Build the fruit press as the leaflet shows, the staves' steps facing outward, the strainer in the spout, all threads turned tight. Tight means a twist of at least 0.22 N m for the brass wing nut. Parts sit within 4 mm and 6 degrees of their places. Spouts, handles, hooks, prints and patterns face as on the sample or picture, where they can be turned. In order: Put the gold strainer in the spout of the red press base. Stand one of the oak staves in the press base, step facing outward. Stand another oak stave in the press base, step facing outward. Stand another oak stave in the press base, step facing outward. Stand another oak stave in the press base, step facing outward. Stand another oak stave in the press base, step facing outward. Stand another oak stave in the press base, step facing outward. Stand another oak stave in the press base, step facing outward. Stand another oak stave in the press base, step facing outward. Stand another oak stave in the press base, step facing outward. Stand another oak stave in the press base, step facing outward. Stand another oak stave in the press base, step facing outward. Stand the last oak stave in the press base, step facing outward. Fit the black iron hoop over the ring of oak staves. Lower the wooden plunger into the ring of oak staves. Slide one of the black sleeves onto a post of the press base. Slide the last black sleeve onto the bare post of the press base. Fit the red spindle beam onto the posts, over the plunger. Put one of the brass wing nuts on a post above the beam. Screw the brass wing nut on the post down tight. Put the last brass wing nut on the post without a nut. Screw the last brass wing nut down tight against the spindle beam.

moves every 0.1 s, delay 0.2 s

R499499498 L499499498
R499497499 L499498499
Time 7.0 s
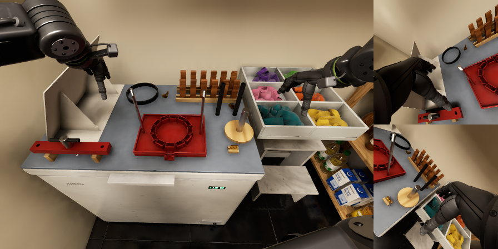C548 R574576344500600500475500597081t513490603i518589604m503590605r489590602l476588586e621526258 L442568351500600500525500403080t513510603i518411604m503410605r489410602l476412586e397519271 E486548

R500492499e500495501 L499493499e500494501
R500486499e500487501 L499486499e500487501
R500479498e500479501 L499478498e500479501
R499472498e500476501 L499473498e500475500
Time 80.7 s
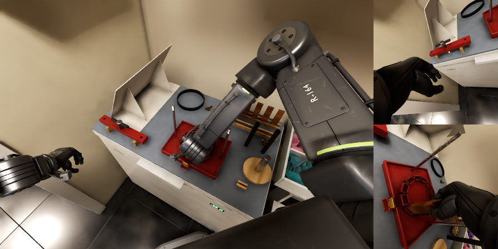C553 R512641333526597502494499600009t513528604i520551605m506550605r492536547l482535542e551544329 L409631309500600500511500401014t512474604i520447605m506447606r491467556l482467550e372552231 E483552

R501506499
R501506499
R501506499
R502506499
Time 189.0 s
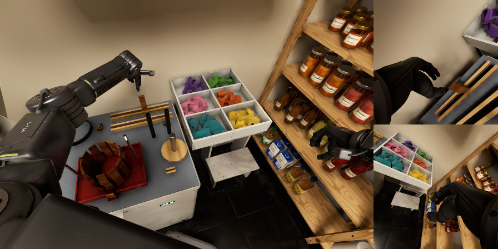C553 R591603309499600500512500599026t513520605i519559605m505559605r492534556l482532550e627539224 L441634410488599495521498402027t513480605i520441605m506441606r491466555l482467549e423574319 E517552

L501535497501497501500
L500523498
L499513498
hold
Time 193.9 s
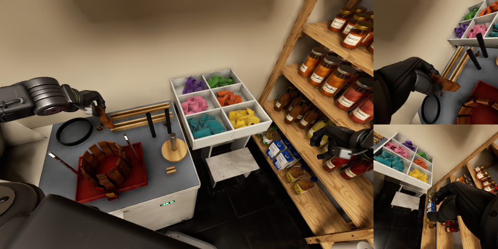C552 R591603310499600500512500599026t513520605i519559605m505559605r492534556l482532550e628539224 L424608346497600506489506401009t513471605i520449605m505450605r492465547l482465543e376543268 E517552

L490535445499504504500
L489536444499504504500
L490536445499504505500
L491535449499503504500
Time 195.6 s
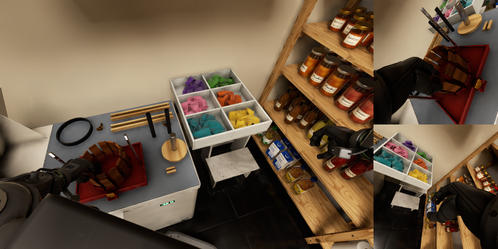C552 R591603310499600500512500599026t513520605i519559605m505559605r492534556l482532550e628539225 L416640304488599506478503403009t513471605i520449605m505449606r492464547l482465543e374542248 E517552

L500505499
L500505499
L500506499
L500506499
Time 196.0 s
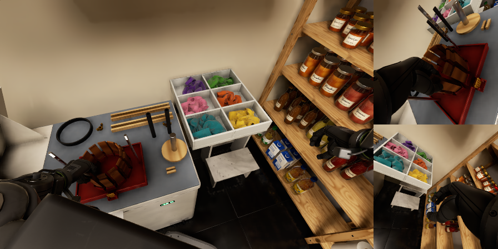C552 R591603310499600500512500599026t513520605i519559605m505559605r492534556l482532550e628539225 L416642304488599506476503403009t513471605i520449605m505449606r492464547l482465543e374544248 E517552

L500506499e499501508
L500506499e499500510
L500506499e499499512
L500506499e500501512
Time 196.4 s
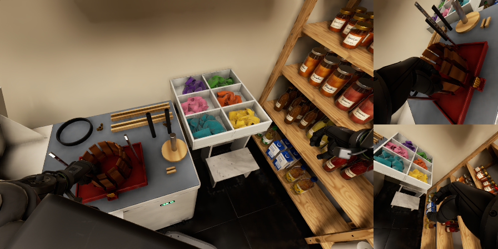C552 R591603310499600500512500599026t513520605i519559605m505559605r492534556l482532550e628539225 L416644304488599506476503403009t513471605i520449605m505449606r492464547l482465543e374545250 E517552

L500506499e500501512
L500506499e500502510
L500505499e500501509
hold
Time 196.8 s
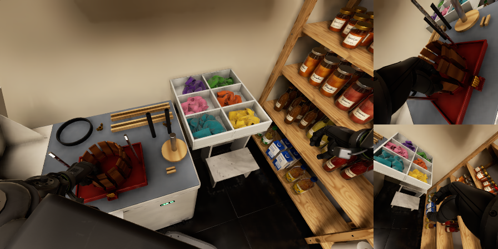C552 R591603310499600500512500599026t513520605i519559605m505559605r492534556l482532550e628539225 L416646304488599506476503403009t513471605i520449605m505449606r492464547l482465543e374546254 E517552

hold
hold
hold
Lt501492498i499504499m500504499
Lt500499500i500501500m500501500
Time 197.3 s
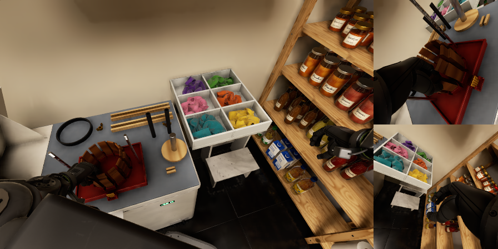C552 R591603310499600500512500599026t513520605i519559605m505559605r492534556l482532550e628539225 L416647304488599506476503403009t513471605i520449605m505449606r492464547l482465543e374546256 E517552

Lt500501500i500499500m500499500
Lt500501500i500498500m500498500
Lt500502500i500498500m500498500
Lt500502500i500497500m500497500
Lt500507500i500493500m500493500r500500501l500500501
Li500494500r500500503l501502504
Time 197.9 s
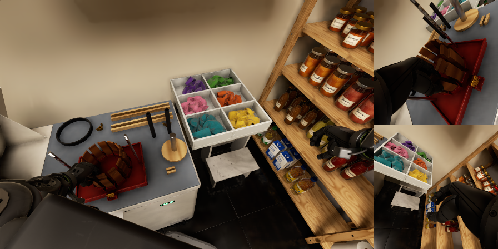C552 R591603310499600500512500599026t513520605i519559605m505559605r492534556l482532550e628539225 L416647304488599506476503403014t513474605i520447606m505447606r492464547l482465543e374546256 E517552

Lr500501503l500501503
Li500499500r500502505l500501505
Lr500501504l500501503
Lr499500504
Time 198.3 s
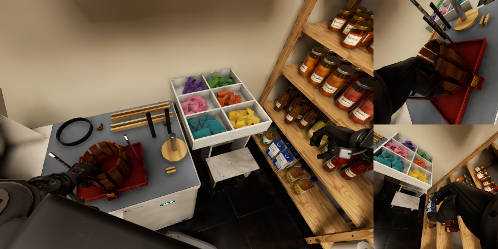C552 R591603310499600500512500599026t513520605i519559605m505559605r492534556l482532550e628539225 L416647304488599506476503403027t512480605i520441606m505441606r492464550l482466546e374546256 E517552

Lr500500503l500500501
Lr500500503l501500501
L500496499r500501503e500495501
L499490499502501499500r500501503e501492496
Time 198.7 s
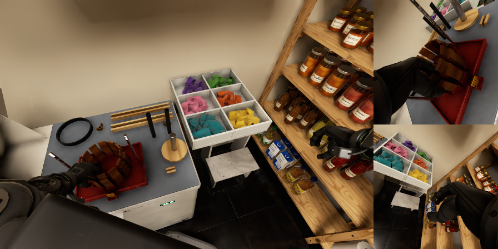C552 R591603310499600500512500599026t513520605i519559605m505559605r492534556l482532550e628539225 L416647304488599506476503403027t512480605i520441606m505440606r491465554l482467549e374546256 E517552

L500481499503502498500r500501501e501486486
L500471500502503495500r500500499e503479476
L502465504500505493500
L505464512497506491500
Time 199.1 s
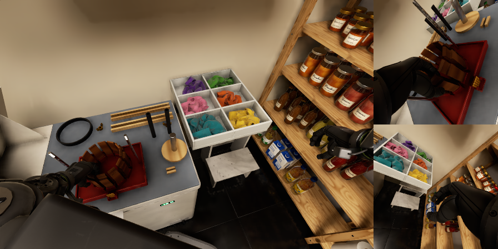C552 R591603310499600500512501599026t513520605i519559605m505559605r492534556l482532550e628539224 L416644304489599507475504403027t512480605i520441606m505440606r492467557l482467550e374543254 E517552

L510467524496507491500r500500499
L517472536498507492500
L521476547501506493500
L524479554505505495500
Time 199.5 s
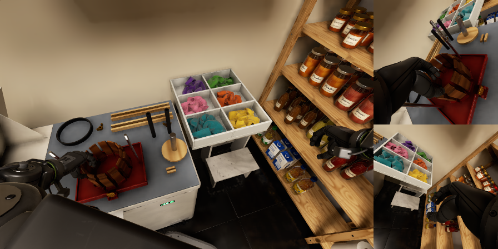C552 R591603310499600500512500599026t513520605i519559605m505559605r492534556l482532550e628539225 L418632309498600505469505405027t512480605i520441606m505440606r492466556l482467550e376533250 E517552

L526479555506504497500
L528478553506504498500
L531473548504504500500
L536467542501504501500
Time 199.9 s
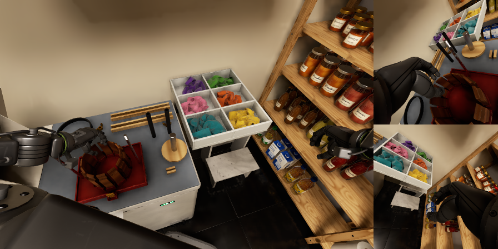C552 R591603310500600500512501599026t513520605i519559605m505559605r492534556l482532550e628539224 L426624326506600508463509407027t512480605i520441606m505440606r492466556l482467550e377532262 E517552

L538463534497504503500
L539461525494504504500
L535464517493504504500
L527471510494503503500
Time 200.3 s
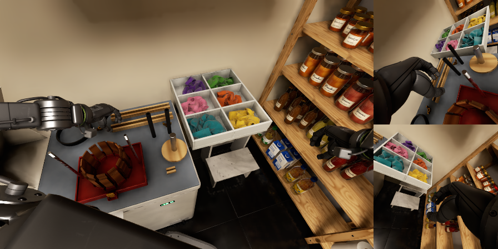C552 R591603310500600500512500599026t513520605i519559605m505559605r492534556l482532550e628539224 L438614342504600508459509409027t512480605i520441606m505440606r492466556l482467550e379534274 E517552

L517481506496502502500
L508490502
hold
hold
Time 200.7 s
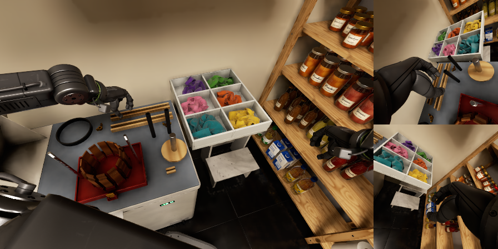C553 R591603309499600500512500599026t513520605i519559605m505559605r492534556l482532550e627539224 L448604347500600500455500411027t512480605i520441606m505440606r492466556l482467550e379545280 E517552

hold
B500501502
B501503511
B501506525
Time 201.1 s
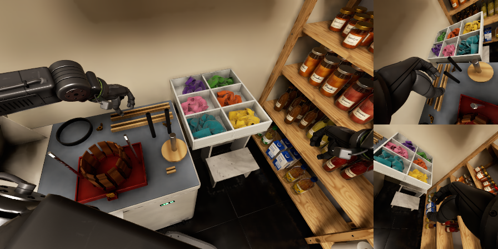C552 R591603310499600500512500599026t513520605i519559605m505559605r492534556l482532550e628539224 L449603347500600500455500411027t512480605i520441606m505440606r492466556l482467550e379547281 E517552

B502509539
B502513551
B503515561
B503517568
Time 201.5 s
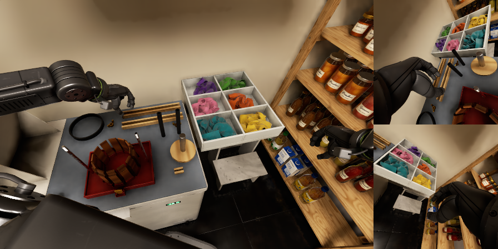C552 R591603310499600500512500599026t513520605i519559605m505559605r492534556l482532550e627539222 L448603347499600500455500411027t512480605i520441606m505440606r492466556l482467550e380547283 E517552

B503518573
L499499498 B503519575
B503518574
B503517570
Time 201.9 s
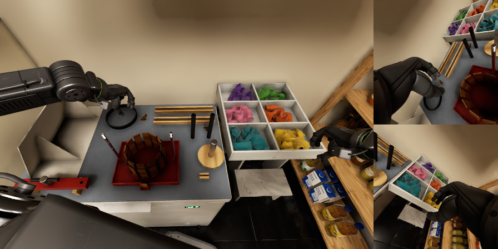C553 R591603309499600499512501599026t513520605i519559605m505559605r492534556l482532550e628539219 L449603347500600500455500411027t512480605i520441606m505440606r492466556l482467550e382547283 E517552

B503516563
B502514555
B502511544
B502507532
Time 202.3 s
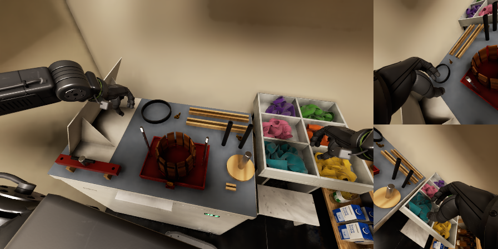C553 R591603309500600499512501599026t513520605i519559605m505559605r492534556l482532550e629539221 L449603347500600500455500411027t512480605i520441606m505440606r492466556l482467550e382547282 E517552

B501504518
hold
hold
hold
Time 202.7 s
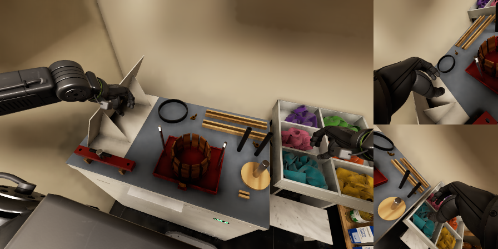C553 R591603309500600499512501599026t513520605i519559605m505559605r492534556l482532550e628539223 L449603347500600500455500411027t512480605i520441606m505440606r492466556l482467550e380547280 E517552

hold
hold
hold
R499500499 L499501499
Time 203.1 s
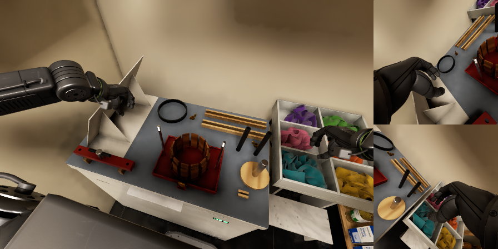C552 R591603310499600500512500599026t513520605i519559605m505559605r492534556l482532550e627539224 L448603347500600500455500411027t512480605i520441606m505440606r492466556l482467550e379547281 E517552

R500504498e500505501 L500504498e500507500
R500511498e500511501 L500510498e500513500
R501518499e500518501 L500517498e500520501
R500524499e500521502 L500524499e500524501
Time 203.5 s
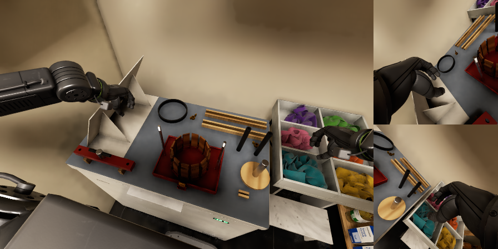C552 R591603309499600500512500599026t513520605i519559605m505559605r492534556l482532550e628539224 L449603347500600500455500411027t512480605i520441606m505440606r492466556l482467550e379547280 E517552

R500526499e500522502 L500526499e500525501
R499525499e500522502 L500525499e500524501
R500522499e500521501 L500522499e500523500
R500521499e500521501 L499521498e500523500
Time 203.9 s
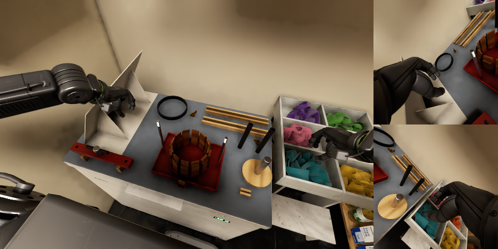C552 R591605309499600500512501599026t513520605i519559605m505559605r492534556l482532550e628539224 L449605347500600500455500411027t512480605i520441606m505440606r492466556l482467550e379547281 E517552

R500521498e500522500 L499521499e500524500
R500521499e500522500 L500521499e500524500
R500522499e500524500 L500522499e500525501
R500524499e500524501 L500524498e500526500
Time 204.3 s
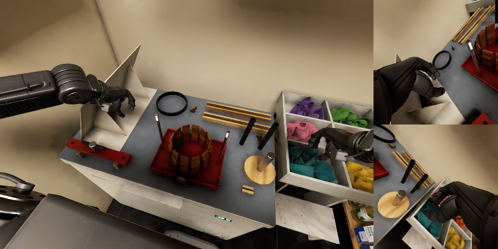C552 R591605309499600500512500599026t513520605i519559605m505559605r492534556l482532550e628539225 L448605347500600500455500411027t512480605i520441606m505440606r492466556l482467550e379547281 E517552

R500523499e500523501 L500523499e500525500
R500522499e500521501 L500522499e500524500
R500522499e500522501 L500522499e500524500
R500522499e500523501 L499522498e500524500
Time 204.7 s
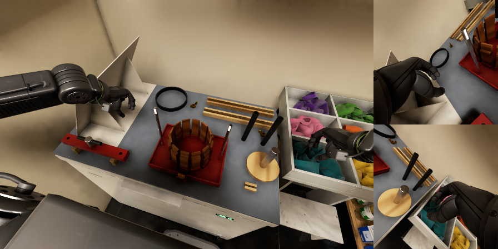C552 R591605310499600500512501599026t513520605i519559605m505559605r492534556l482532550e628539225 L449605347500600500455500411027t512480605i520441606m505440606r492466556l482467550e379547281 E517552

R500522499e500523500 L499521499e500524500
R500523499e500523500 L500522499e500525500
R500523498e500525500 L500524499e500527500
R500522499e500523500 L500523499e500525500
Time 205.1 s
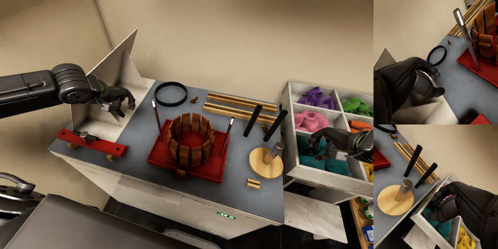C552 R591605310499600500512500599026t513520605i519559605m505559605r492534556l482532550e628539225 L448605347500600500455500411027t512480605i520441606m505440606r492466556l482467550e379547281 E517552

R500519499e500522500 L500519499e500523500
R500514499e500518499 L500514498e500518499
Re500511499 Le500511499
hold
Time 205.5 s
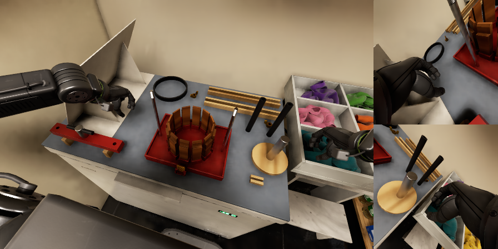C553 R591604310499600500512500599026t513520605i519559605m505559605r492534556l482532550e628539225 L449604347500600500455500411027t512480605i520441606m505440606r492466556l482467550e379547281 E517552

hold
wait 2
Lt500502500i500497500m500500499
Lt500513501i500484499m500492500r500501504l500500502
Lt498532497i499467494m500477498r499492525l500501512
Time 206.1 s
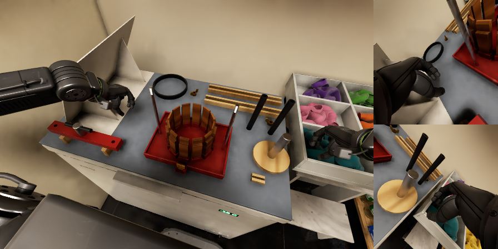C552 R591603310499600500512500599026t513520605i519559605m505559605r492534556l482532550e628539224 L449603347500600500455500411027t512480605i520441606m505440606r492466556l482467550e379547281 E517552

Lt500541489i498460488m499462492r495462540l497484534
Lt499535485i498467486m498460486r498433529l493448532
Lt500521487i498481489r499434506l491431508
Lt501509493i499492494m499487492l494446485
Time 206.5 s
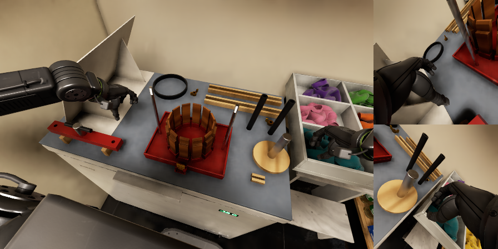C552 R591603310499600500512500599026t513520605i519559605m505559605r492534556l482532550e628539224 L449603347500600500455500411080t511510603i519409601m505417604r491457583l482467567e379547281 E517552

Lt501504496r501483492l500479486
Lr500494496l501494494
L500497502500499501500t500496503i500505504m500504504r500504504l502502502
L502494508501498503500r500505504
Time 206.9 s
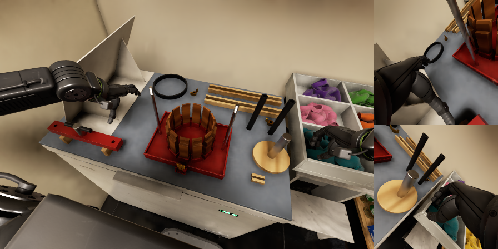C552 R591603310499600500512500599026t513520605i519559605m505559605r492534556l482532550e628539224 L449603347500600500455500411080t512531590i518390590m504390591r489392590l474399575e379547281 E517552

L506490518501497504500i500505504m500505504r500505504
L512487530500496505500t500497502i500504503m500504503r500503502e526572532
L521485540499495504500t500498502l500499499e539561546
L531486547499496503500t500498502i500502502e547537555
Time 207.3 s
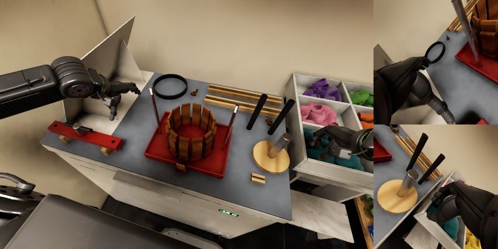C552 R591603310499600500512500599026t513520605i519559605m505559605r492534556l482532550e628539224 L449601350497600500457499410080t512527593i517395594m504394595r490395593l476401577e380556283 E517552

R500500499 L538488551499497501500t501500500i500501500e549515556
L540490553499497499500t500496502i500503502m500502501e548501552
L541492553499497498500t500499500i500501500m500501500e547490547
L540492553499497497500t500496502i500502501m500502500e547483543
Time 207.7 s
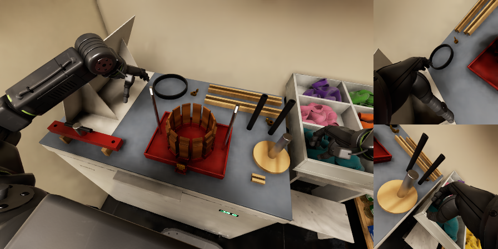C553 R591603309500600500512501599026t513520605i519559605m505559605r492534556l482532550e628539224 L458597366494600498461496408080t512525595i517398596m504397597r490397594l476401577e395573300 E517552

L538496552499497497500t500501500i500499500m500499500e546477538
L534502550500497497500e544477532
L527514546501497498500e540484524
L519528541502497498500e536498516
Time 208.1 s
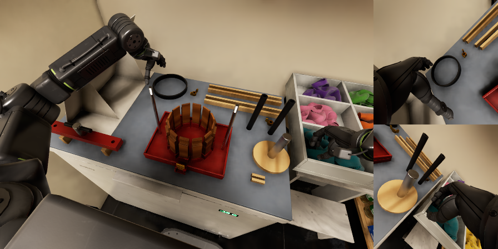C553 R591603309500600500512500599026t513520605i519559605m505559605r492534556l482532550e627539224 L472594385497600494465494407080t512522596i517400597m504398597r490397594l476401577e412568316 E517552

L510541535503496499500
L504552530504496499500
L501555524504497500500
L499553519504497500500
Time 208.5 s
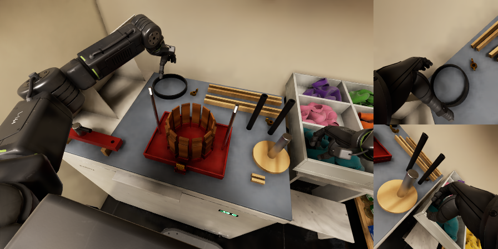C553 R591603309499600500512500599026t513520605i519559605m505559605r492534556l482532550e627539224 L481602400499600494468494406080t512524596i517398597m504397597r490397594l476401577e425565323 E517552

L499543512
L499531506
L499518502
L498508500
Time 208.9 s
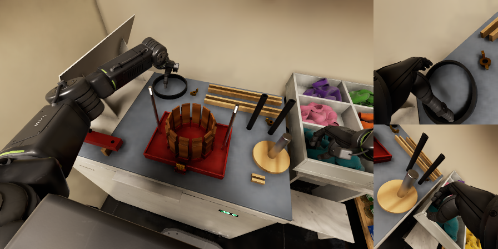C553 R591603309499600500512500599026t513520605i519559605m505559605r492534556l482532550e627539223 L481621408500600497471497404080t512524596i517398597m504397597r490397594l476401577e433572323 E517552

hold
hold
hold
L499503499
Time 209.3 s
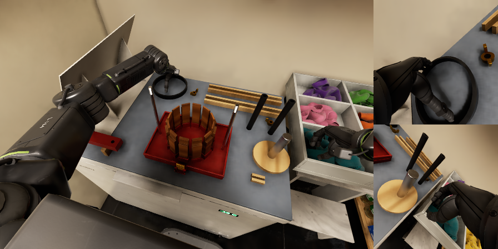C553 R591603309499600500512500599026t513520605i519559605m505559605r492534556l482532550e627539224 L481625409500600498471498404080t512524596i517398597m504397597r490397594l476401577e435574323 E517552

L499506499
L499510499501500500500
L500512499
L500511499
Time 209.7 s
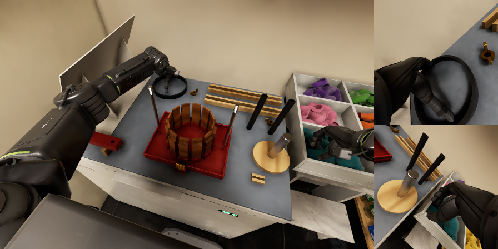C553 R591603309499600500512500599026t513520605i519559605m505559605r492534556l482532550e627539224 L481627409499600498471498404080t512524596i517398597m504397597r490397594l476401577e435575323 E517552

L499508499
hold
hold
hold
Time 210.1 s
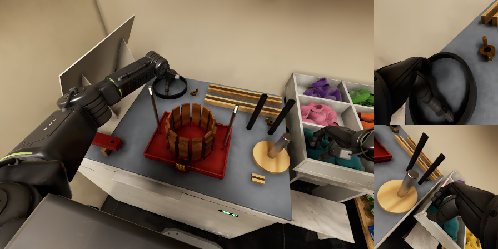C553 R591603309499600500512500599026t513520605i519559605m505559605r492534556l482532550e627539224 L481631409499600499471499404080t512524596i517398597m504397597r490397594l476401577e436576323 E517552

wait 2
Lt500505496i500495496m500495496r500495496l499496496
Lt501507494i500492493m500492493r500492494l498495494
Ll498495494
Lt500503496r500495496
L500499499t500504496i500498499l499497496
